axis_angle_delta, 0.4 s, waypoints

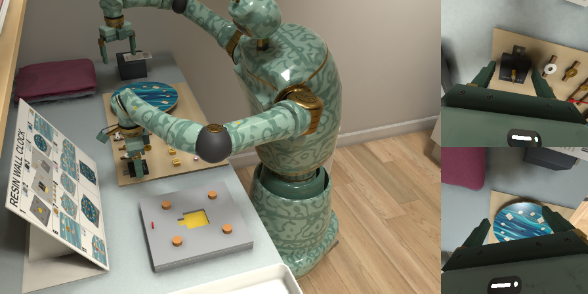R 584 -383 160, 1 1 -100, -90 -43 -1, 110. L 609 118 30, -1 1 -100, 0 -100 -1, 76. Base. Camera 668 1103 820, -25 -76 -60, -95 31 1

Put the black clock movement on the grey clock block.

left position: 0.0 0.1 0.0; gripper: 4.5
base: 0.0 0.0 0.0
